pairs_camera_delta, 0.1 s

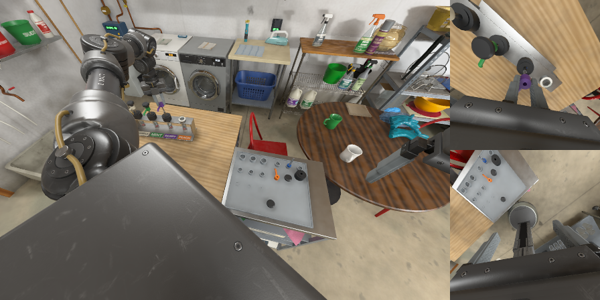R 303 75 234, 0 60 80, 75 53 -40, 110. L -351 -256 820, 0 60 80, 94 -26 20, 22. Base. Head 42 53. Camera 1591, 0 -60 -80

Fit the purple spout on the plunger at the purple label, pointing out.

R: position x=+0 y=+0 z=-1 | L: position x=-1 y=+1 z=+3 rotation rx=+0.1 ry=-0.1 rz=+0.0 grip=-6 | base forward=+0 left=+0 turn_left=+0.0
